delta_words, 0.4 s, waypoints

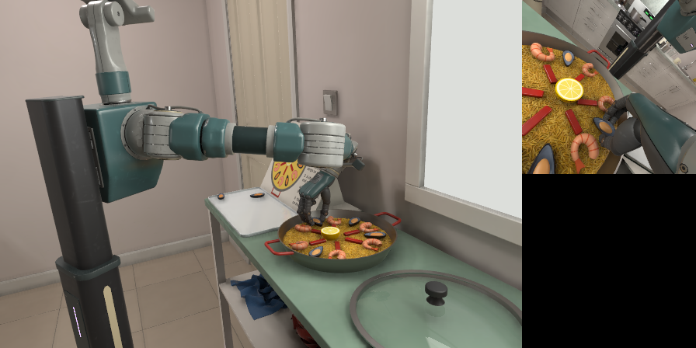R 130 434 1011, -1 100 0, -92 -1 -40, 23, tips 15 28 125, 23 66 125, 6 66 125, -10 42 57, -22 41 52. Base. Camera 475, -2 27 96, 100 7 0

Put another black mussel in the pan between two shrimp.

R up 3 tipaway 0 open 3t500498500i500501500m500501500r501499500l500500500 B500500500
